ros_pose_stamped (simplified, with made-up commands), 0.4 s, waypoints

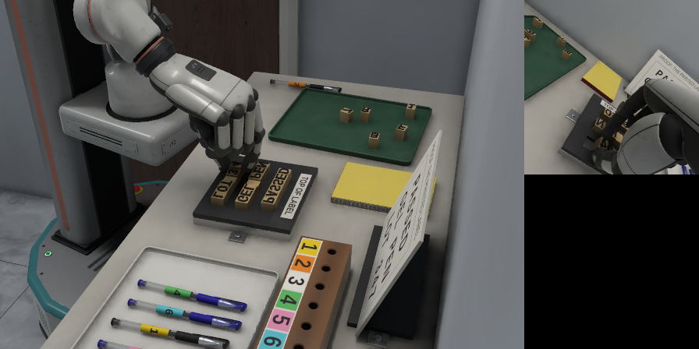R 520 -284 49, 14 2 -99, 96 25 14, 2, tips 29 47 177, 30 84 178, 7 57 90, -14 54 83, -30 54 78. Camera 1029 -981 598, -46 70 -55, 84 54 -2
pose: {position: {x: 0.5205, y: -0.2841, z: 0.0487}, orientation: {x: 0.610, y: 0.790, z: 0.053, w: 0.049}}
gripper: {position: 0.0024}
thumb: {thumb_x: 0.0291, thumb_y: 0.0469, thumb_z: 0.1768}
index: {index_x: 0.0297, index_y: 0.0842, index_z: 0.1783}
middle: {middle_x: 0.0073, middle_y: 0.0570, middle_z: 0.0905}
ring: {ring_x: -0.0141, ring_y: 0.0535, ring_z: 0.0835}
little: {little_x: -0.0303, little_y: 0.0535, little_z: 0.0776}

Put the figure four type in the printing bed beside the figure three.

pose: {position: {x: 0.5207, y: -0.2839, z: 0.0487}, orientation: {x: 0.609, y: 0.790, z: 0.052, w: 0.048}}
gripper: {position: 0.0135}
thumb: {thumb_x: 0.0343, thumb_y: 0.0368, thumb_z: 0.1768}
index: {index_x: 0.0297, index_y: 0.0852, index_z: 0.1783}
middle: {middle_x: 0.0074, middle_y: 0.0571, middle_z: 0.0904}
ring: {ring_x: -0.0144, ring_y: 0.0536, ring_z: 0.0833}
little: {little_x: -0.0296, little_y: 0.0536, little_z: 0.0777}
